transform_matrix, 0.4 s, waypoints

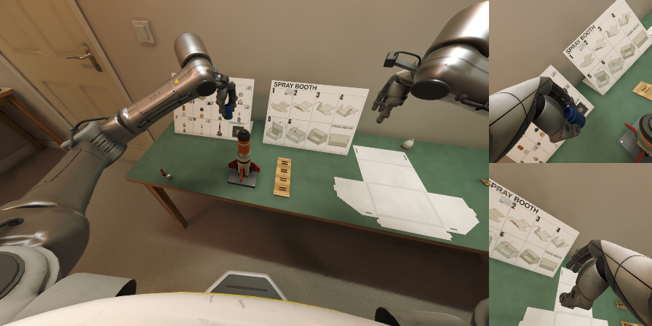R 610 -367 313, 0 -1 -100, 93 -38 0, 52, tips 13 16 134, 26 85 136, 7 85 135, -11 43 71. L 680 119 252, 0 0 -100, -93 37 0, 28, tips 15 -27 134, 26 -71 136, 6 -72 135, -11 -47 60. Base. Camera 132 5 591, 65 6 -76, 9 -100 0
right matrix: 0.379 0.926 -0.004 0.610 0.926 -0.379 -0.006 -0.367 -0.007 -0.002 -1.000 0.313; gripper: 0.052; thumb: 0.013 0.016 0.134; index: 0.026 0.085 0.136; middle: 0.007 0.085 0.135; ring: -0.011 0.043 0.071
left matrix: -0.373 -0.928 -0.001 0.680 -0.928 0.373 -0.002 0.119 0.002 0.000 -1.000 0.252; gripper: 0.028; thumb: 0.015 -0.027 0.134; index: 0.026 -0.071 0.136; middle: 0.006 -0.072 0.135; ring: -0.011 -0.047 0.060
base: 0.000 0.000 0.000

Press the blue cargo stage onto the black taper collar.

right matrix: 0.381 0.925 -0.004 0.611 0.925 -0.381 -0.008 -0.367 -0.009 -0.001 -1.000 0.312; gripper: 0.053
left matrix: -0.365 -0.931 -0.002 0.680 -0.931 0.365 0.003 0.119 -0.002 0.003 -1.000 0.252; gripper: 0.014; thumb: 0.016 -0.044 0.130; index: 0.025 -0.062 0.133; middle: 0.007 -0.063 0.132
base: 0.002 -0.098 0.047
